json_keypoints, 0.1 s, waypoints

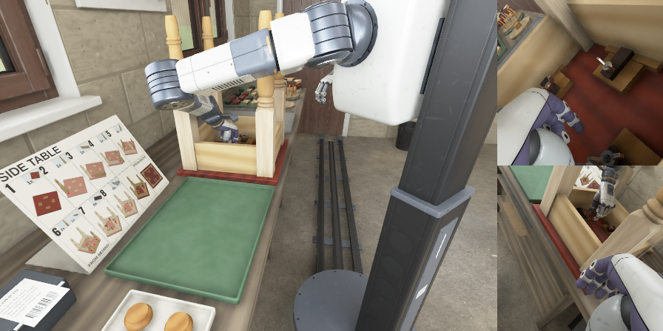R 477 -276 966, -12 7 -99, 17 98 5, 60, tips 15 9 124, 21 84 125, 4 85 126, -13 85 122, -28 87 109. L 544 202 834, 0 1 -100, -45 89 1, 24, tips 15 -19 125, 15 -72 125, 6 -43 74, -10 -40 66, -21 -39 60. Base. Camera -342 644 1284, 76 -45 -47, -52 -85 -3
{"right": {"points": [491.6, -284.9, 1084.3, 470.1, -315.6, 963.6, 483.6, -237.0, 967.5], "thumb": [15.1, 9.3, 124.4], "index": [20.9, 84.0, 124.9], "middle": [3.9, 84.5, 125.8], "ring": [-12.7, 85.2, 121.5], "little": [-27.8, 86.7, 109.3]}, "left": {"points": [544.6, 201.4, 954.4, 534.6, 221.6, 834.5, 554.2, 182.5, 834.3], "thumb": [14.9, -18.8, 124.9], "index": [15.2, -71.7, 125.4], "middle": [6.2, -43.3, 73.9], "ring": [-9.7, -40.2, 65.8], "little": [-21.4, -39.2, 59.6]}, "base": [0.0, 0.0, 0.000]}

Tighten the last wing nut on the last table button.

{"right": {"points": [492.0, -285.8, 1083.7, 470.4, -316.3, 962.7, 483.9, -236.7, 967.2], "thumb": [15.1, 8.9, 124.4], "index": [20.9, 84.2, 124.9], "middle": [4.3, 85.3, 125.9], "ring": [-12.8, 85.8, 121.5], "little": [-27.9, 86.6, 109.4]}, "left": {"points": [542.9, 186.3, 954.4, 536.3, 199.8, 834.4, 549.6, 173.9, 834.3], "thumb": [14.9, -23.4, 123.9], "index": [14.8, -72.0, 125.3], "middle": [6.1, -43.5, 73.7], "ring": [-9.7, -40.4, 65.1], "little": [-21.1, -39.4, 59.2]}, "base": [0.2, -0.3, 0.000]}
